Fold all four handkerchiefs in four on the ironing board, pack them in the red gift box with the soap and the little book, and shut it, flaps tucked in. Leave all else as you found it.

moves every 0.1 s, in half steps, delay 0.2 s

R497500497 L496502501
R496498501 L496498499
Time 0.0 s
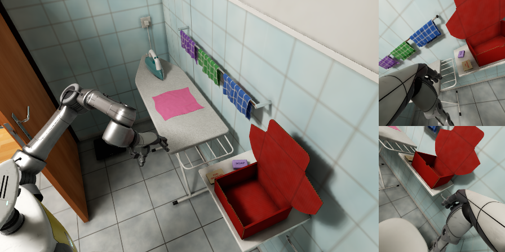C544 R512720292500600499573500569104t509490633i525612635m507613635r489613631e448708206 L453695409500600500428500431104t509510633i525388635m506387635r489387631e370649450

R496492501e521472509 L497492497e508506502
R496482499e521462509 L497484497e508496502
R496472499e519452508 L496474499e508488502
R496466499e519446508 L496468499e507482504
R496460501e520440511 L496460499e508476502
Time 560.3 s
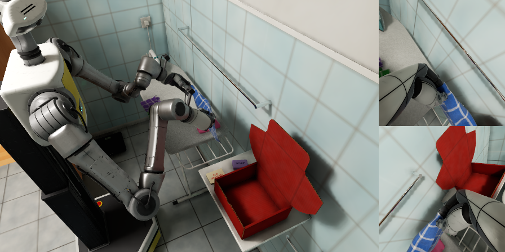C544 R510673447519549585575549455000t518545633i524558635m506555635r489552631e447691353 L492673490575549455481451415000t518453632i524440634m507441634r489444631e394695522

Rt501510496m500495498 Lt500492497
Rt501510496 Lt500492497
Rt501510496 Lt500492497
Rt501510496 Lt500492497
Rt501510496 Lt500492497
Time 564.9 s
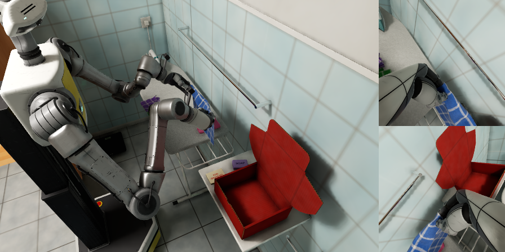C544 R508673448518550585574550455000t518545633i524557635m507554635r489552631e447692354 L490673492574550455483450415000t518452632i525440634m507441634r489444631e393695522

R466502521496500509500t501511496 L466502521495502511500t500492497
R460504523495500511500t501511496e522496546 L462504522495500511500t500492497e480500524
R455506524494500515500t501511496 L456506523495500513500t500492497
R455508524494500515500t501511496 L453508524494500515500t500492497
R454510522492500515500t501511496 L454510522494502517500t500492497
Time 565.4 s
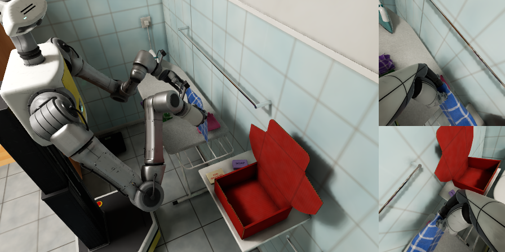C544 R500674454513555583569555452000t518545633i524557635m507554635r489552631e450692362 L481674498569554452487445418000t518452632i525440635m507441634r489444631e389696525

R454512520492500517500t501511496 L455510518494502517500t500492497e477490546
R455514516494498517500t501511496 L455512516494500515500t500492497e472470586
R455514516494498517500t501511496e517490531 L453514516496500516500t500492497e469460599
R456514512492500515500t501511496e537470507 L454514512494500517500t500492497e469462587
R457516507492500515500t501511496e547458492 L457514507494502517500t500492497e469466571
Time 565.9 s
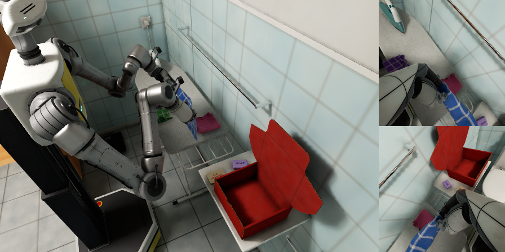C544 R486677460504562579559562448000t518545633i524557635m507554635r489552631e451693371 L467677504560561449496438421000t518452632i525440635m507441634r489444631e383693538

R459518501494500517500t501511496e543460490 L458516503494502517500t500492497e467470560
R459518499494498517500t501511496e538464495 L459518501494502517500t500492497e467474552
R458518496494498517500t501511496e533468499 L457518498494500517500t500492497e467476546
R458520494492500517500t501511496e528470502 L456520496494500517500t500492497e470476542
R455522492492500519500t501511496e524474504 L455522492492502519500t500492497e469478538
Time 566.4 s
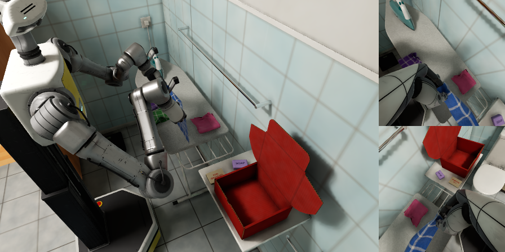C544 R476682461497566575551566445000t518545633i524558635m507554635r489552631e459685366 L457682506552566445504434425000t518452632i525440635m507441634r489444631e377686551

R453524489493498521500t501511496e518482504 L454526487491502521500t500492497e468482532
R460530489494498519500t501511496e509492504 L460530487492502519500t500492497e470482530
R474536490494498517500t501511496 L474534490494500517500t500492497e474478533
R493538496495500513500t501511496 L493538496495500513500t500492497m500502499e477478528
R512540503t501511496 L512540503t500492497e480490516
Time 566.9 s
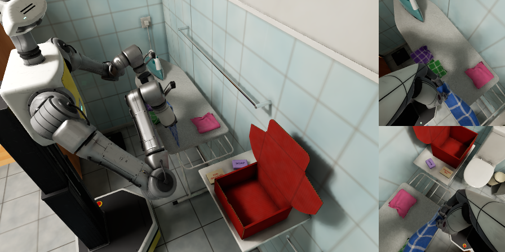C544 R465689460486569571541569440000t518545633i524558635m507554635r489552631e461682363 L446689504541569441514431429000t518452632i525440635m507441634r489444631e371682558

R525540508500500498500t501511496 L524538510500502500500t500492497
R533534510t501511496 L530534511503500495500t500492497
R537528511503500495500t501511496 L536528513504500493500t500492497
R540524511504500493500t501511496 L540524513503500495500t500492497
R542524514504500493500t501511496 L542522514503500495500t500492497
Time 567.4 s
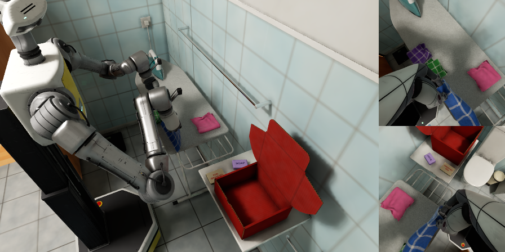C544 R473699463485569571541569440000t518545633i524558635m507554635r489552631e459683362 L454699507541569440514431429000t518452632i525440635m507441634r489444631e369682559

R544522514503500495500t501511496 L544522514504498493500t500492497
R544522514501500494500t501511496 L544522514t500492497
R542520514501502494500t501511496 L542520514501500496500t500492497
R540520513t501511496 L540518513501500496500t500492497
R540518513503500497500t501511496e516490526 L538518513503500495500t500492497e513506489
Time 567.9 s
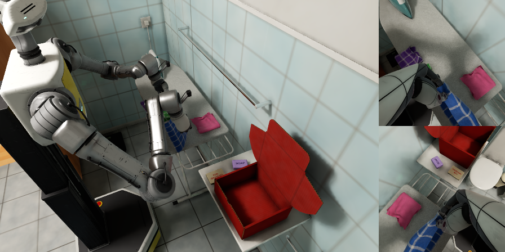C544 R485705468488569571544568441000t518545633i524558635m507554635r489552631e460683364 L466705512543568441511431428000t518452632i525440635m507441634r489444631e372682558

R538516513503500497500t501511496 L536516513t500492497
R533514510t501511496 L533514510t500492497
R525512508503500497500t501511496 L527510508501498496500t500492497
R521508507t501511496 L519508505t500492497
R516506504t501511496 L514506503t500492497
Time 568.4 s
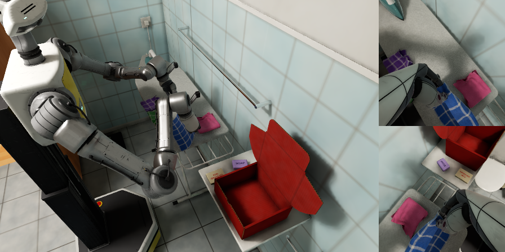C544 R493709472489568572545568442000t518545633i524558635m507554635r489552631e462682366 L474708516545568442510432428000t518452632i525440635m507441634r489444631e375683555

R510504500t501511496 L508504500t500492497
Rt501511496 L504502499t500492497
Rt501511496 Lt500492497
Rt501511496 Lt500492497
Rt501511496 Lt500492497
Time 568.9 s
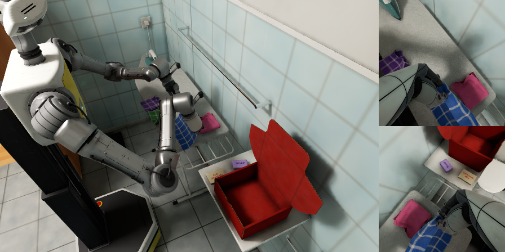C544 R496710473490568573545568443000t518545633i524558635m507554635r489552631e463681367 L477709517545568442510432428000t518452632i525440635m507441634r489444631e376683555

Rt501511496 Lt500492497
Rt501511496 Lt500492497
Rt501511496 Lt500492497
Rt501511496 Lt500492497
Rt501511496 Lt500492497
Rt501511496 Lt500492497
Rt501511496 Lt500492497
Rt501511496 Lt500492497
Rt501511496 Lt500492497
Rt501511496 Lt500492497
Rt501511496 Lt500492497
Rt501511496 Lt500492497
Rt501511496 Lt500492497
Rt501511496 Lt500492497
Rt501511496 Lt500492497
Rt501511496 Lt500492497
Rt501511496 Lt500492497
Rt501511496 Lt500492497
Rt501511496 Lt500492497
Rt501511496 Lt500492497
Rt501511496 Lt500492497
Rt501511496 Lt500492497
R500502498t501511496 L499502496t500492497
R504504499t501511496 L502504499t500492497
R508510500t501511496 L508510500t500492497
R513518499t501511496 L515518499500500502500t500492497
R516526500500502502500t501511496 L516526500t500492497
R515532497497502503500t501511496 L515532499501500502500t500492497
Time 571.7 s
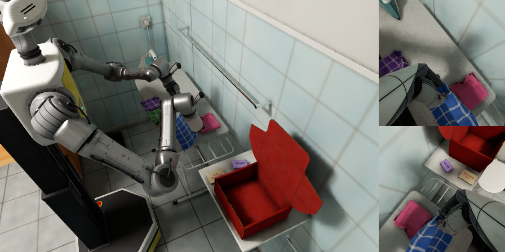C544 R498712473490568573545568443000t518545633i524558635m507554635r489552631e462682368 L479712517545568442510432428000t518452632i525440635m507441634r489444631e377683554

R511534496497500503500t501511496 L509536496501500504500t500492497
R503534495499500504500t501511496e505498522 L501536494499500506500t500492497
R494534490498500508500t501511496 L494534492496498507500t500492497
R485534486496500509500t501511496 L484534488496498509500t500492497
R477534484495500511500t501511496 L479532485495500511500t500492497
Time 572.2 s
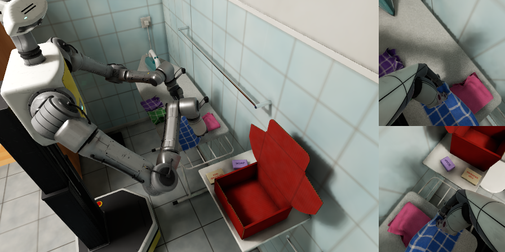C544 R500720473487569571543569441000t518545633i524558635m507554635r489552631e462682368 L481720517542569441513431428000t518452632i525440635m507441634r489444631e379685551

R475530484492500517500t501511496 L475528484494502517500t500492497
R473526483491500522500t501511496 L473526483493500523500t500492497e516492500
R473524485490500524500t501511496 L473524483490500526500t500492497
R471524485490500526500t501511496 L471524483490500526500t500492497
R471524483490500524500t501511496 L471524483491500522500t500492497
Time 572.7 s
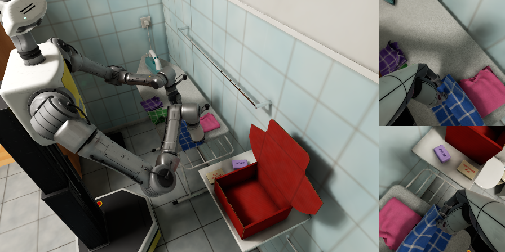C544 R493728469475571566530571436000t518545633i524558635m507554635r489552631e460684369 L474729513530571436525429434000t518452632i525440635m507441634r489444631e379685550

R471524483491500522500t501511496 L469524484491500522500t500492497
R471524485491500521500t501511496 L469524484491500522500t500492497
R471524485491500521500t501511496 L473524485493500521500t500492497
R475524486492500519500t501511496 L475524486494502517500t500492497
R478522487492498515500t501510496 L478520489494502515500t500492497
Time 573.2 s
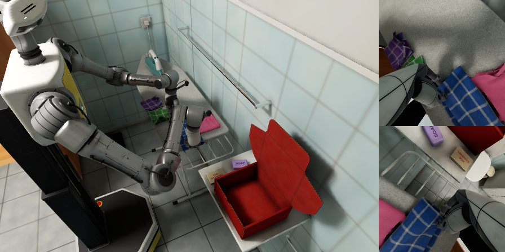C544 R486734466462570561517570431000t518545633i524558635m507554635r489552631e460685371 L467734510518570430539430440000t518452632i525440635m507441634r489444631e381687548

R484514490495498511500t501510496 L483514492495500511500t500492497
R489508493t501511497 L491506494498500508500t500492497
R495504497500500502500t501511497 L495502495t500493497
Rt501511496 L497500495t500493497
Rt501511496i499493497 L497500495500500500500t500492497
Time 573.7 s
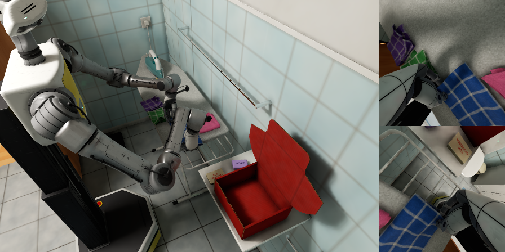C544 R481738464455568558510568427000t518545633i524558635m507554635r489552631e459686372 L463738508510568428546432442000t518452632i525440635m507441634r489444631e381687547

Rt501511496m499495498 L499500498t500492497
Rt501511496 L499500498t500492497
Rt501511496 Lt500492497
R499500496t501511496 Lt500492497
Rt501511496 Lt500492497
Rt501511496 Lt500492497
Rt501511496 Lt500493497
Rt501511496 Lt500493497
Rt501511496 Lt500492497
Rt501511496 Lt500492497
Rt501511496 Lt500492497
Rt501511496 Lt500492497
Rt501511496 Lt500492497
Rt501511496 Lt500492497
Rt501511496 Lt500492497
Rt501511496 Lt500492497
Rt501511496 Lt500492497
R497500497t501510496 L499498496t500493497
R496498499t500507497i499495498m500498498r500502500 L497498493t500496499i499505499m500501500r500499500
R496496499t500501500i500499500m501503500r500506500 L497496493500500498500t499504501i500501500m500498501r500495500
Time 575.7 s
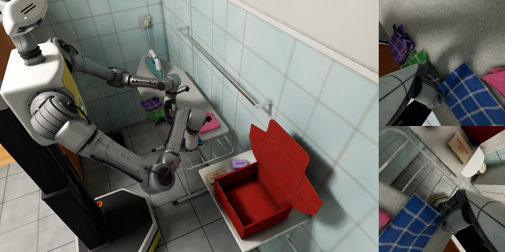C544 R481738464455568557510568427000t518545633i525558635m506554635r489552631e459686372 L463738508510568428546432442000t518452632i525440635m507441634r489444631e381687547

R494494499500500498500t499493501i500505500m501509500r500511500 L496496493t498509502i500497501m500495501r500492500
R494496499t499495501i500502500m500506500r500507500 L496494493500500498500i500498501m500497501r500495500
R494496499502500499500t499493501i500505500m500507500r500507500 L497496493500500498500t498509501i500495500m500495500r500494500
R494496499502500499500t500497500i500502500m500503500r500503500 L497496493500500498500t500503500i500499500m500499500r500499500
Rt499495500i500505500m500505500r500505500 L497496493500500498500t499504500i500496500m500496500r500496500
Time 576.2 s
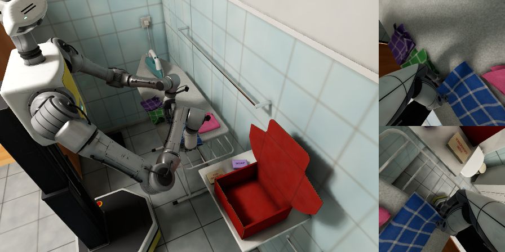C544 R481737464455569558511568427004t517540634i525561635m506561635r489561631e459686372 L462737507511568428545432442007t517461634i525437636m507438635r489437631e380688547

R497498497500500498500t500498500i500502500m500501500r500502500 L497498495501500496500t500501500i500498500m500499500r500499500
Rt499496500i500505500m500504500r500504500 Lt499504500i500495500m500495500r500495500
Rt499496500i500505500m500504500r500504500 Lt499504500
Rr500504500 L499500496
L499500498
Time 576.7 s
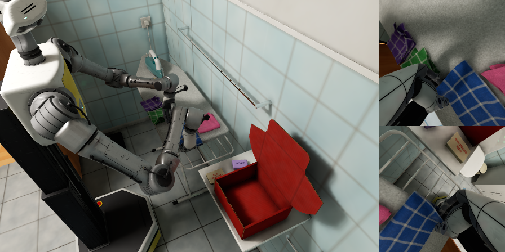C544 R480736464456569558512568428016t516534634i525567635m506567635r489567631e458687372 L462737506512568428543431442018t516466634i525432635m507432635r489432631e380688547

R502500490500500498500 L495498503
R505500481 L493498511502500499500
R510500465503500497500 L488496526503500497500
R517500453503500495500e507488479 L482492535501500494500
R517498455502500492500e507486479 L482488533501500494500
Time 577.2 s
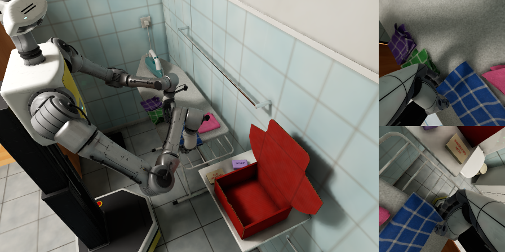C544 R482736461457569559513569428021t515532634i525570635m506569635r489570631e458686368 L461736510513569429543431441022t515468634i525431636m507431635r489430631e378688548

R515494462502500490500 L486482525501500494500
R513482470503500488500 L490472518499500494500
R512472476503500486500 L491464514500500492500
R508468481503500486500 L492462506500500492500
R505470489503500488500 L495464503499500494500
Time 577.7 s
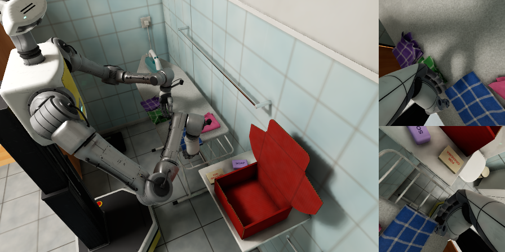C544 R486734453463571560518569430021t515532634i525570635m506569635r489570631e458684358 L458731516517568429539429441022t515468634i525431636m507431635r489430631e371686554

R504476493 L498472500
R503486495499500496500 L498482500500500498500
R501494496 L499492498
hold
hold
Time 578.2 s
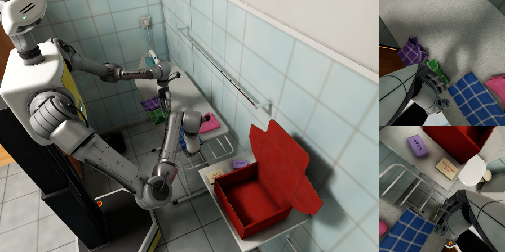C544 R488728451469573560524568430021t515532634i525570635m506569635r489570631e458682356 L457724518520567429536427441022t515468634i525431636m507431635r489430631e370684556

hold
R499498498502496499500 L498494500
R500496498501494496500t500499500m500501500r500501500 L495488505498500500500
R500492498499490494500 L491478514497500497500
R500488498500484490500t500498500i500502500m500502500r500502500 L485470521497498495500e483478529
R503484497501478486500 L481458530496498493500e477456548
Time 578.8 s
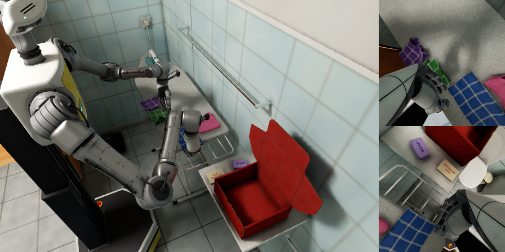C544 R488727451468574559528567432022t515531634i525570635m506570635r489571631e459681356 L457722519521566428535426442022t515468634i525431636m507431635r489430631e368684557

R505480497502474484500t500498500m500502500 L477450538494500492500e469450552
R503478497502472482500t500498500i500502500m500502500r500501500 L473446545492500492500e465458543
R503480497503472480500t500498500m500502500r500502500 L471450547492500492500
R503484497502472482500t500498500i500502500m500502500r500502500 L471452547494500492500
R504486499502472482500t500498500m500502500r500502500 L473454547494500490500
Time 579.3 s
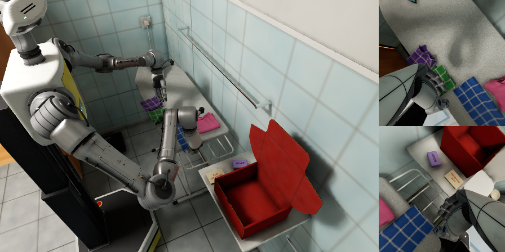C544 R489722451467578552553561442028t515529634i525573635m506573635r489573631e462677353 L451709530526561425531421447022t515469634i525431636m507430635r489430631e358674568

R505488497500472482500t500498500i500502500m500502500r500502500 L470460550492500490500
R502490499501472480500t500498500m500502500r500502500 L467464552492500492500
R500494498503472480500t500498500i500502500m500502500r500502500 L467468552493500494500
R500498498502472482500t500498500 L467472554493500494500
R502500499502472482500t500498500i500502500m500502500r500502500e513488507 L467474554493500494500
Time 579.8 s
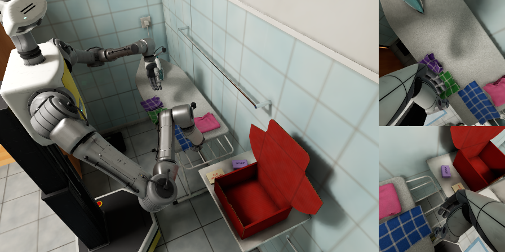C544 R490719451468584544576550460034t515526634i525576635m507576635r488577631e463674350 L443698544531554421524416452022t515469634i525431636m507430635r489430631e345667574

R502500500501472480500t500498500 L466474556493500494500
R500500498501472480500t500498500i500502500m500502500r500502500 L466474558495500497500
R500500498502472482500t500498500 L464476559495500497500
R500500500502472482500t500497500i500503500m500502500r500502500 L461478561493500496500
R500500498503472480500 L459480560493500494500
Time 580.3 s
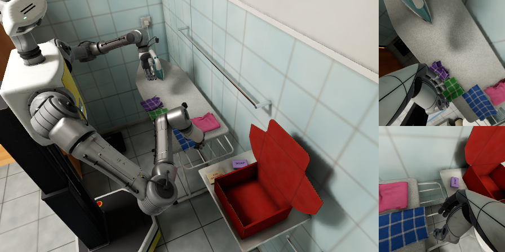C544 R491719451473589536593534485040t514523634i525579635m507579635r488579631e464671346 L433691562534547418520412458022t515469634i525431636m507430635r489430631e333659577

R500500498503472480500t500498500i500502500m500502500r500502500 L459482562495500497500
R499502498500472482500t500498500m500502500r500502500 L458484564495500497500
R500502498500472482500t500498500i500502500m500502500r500502500 L458486564495500497500e495490503
R500500498502472482500m500502500r500502500 L461490563495500497500e500498500
R500500498504478484500t500498500i500502500m500502500r500502500 L465492553497500497500e507494504
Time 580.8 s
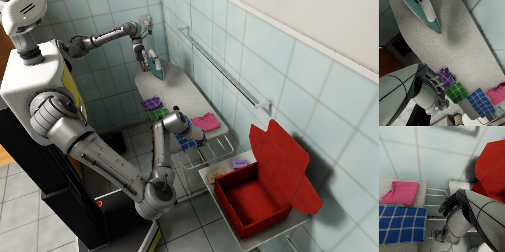C544 R492719452480593530598517510046t514520634i525582635m507582635r488582631e463669342 L423686579536540416517408463022t515469634i525431636m507430635r489430631e324653578

R499502498503482488500 L470496542497500497500
R499502498500488492500 L479498528
R499500498501492496500 L486498515
L493498504500500500500
hold
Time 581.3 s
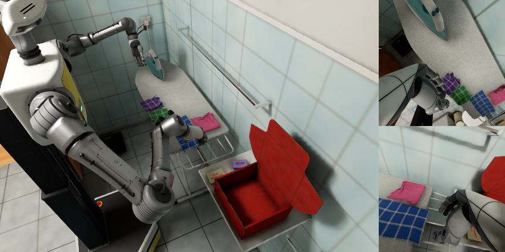C544 R492719452484595528597509523049t513518634i525583635m507584635r488584631e463668340 L417685588536538415515407466022t515469634i525431636m507430635r489430631e322651579

R499502496500500498500
hold
hold
R499500498500498500500
R499500498500496498500t500499500i500501500r500501500
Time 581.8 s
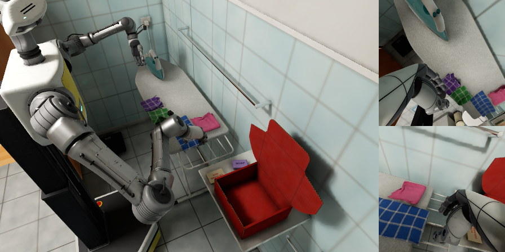C544 R492719452485595529597509524049t513518634i525583635m507584635r488584631e462668339 L417685589536537415515407466022t515469634i525431636m507430635r489430631e321651579

R501500496503490497500
R499502496503486495500t500499500m500501500e510492509
R499502496504480491500
R499502496507476489500t500499500i500501500m500502500r500501500
R497504497507472487500m500501500
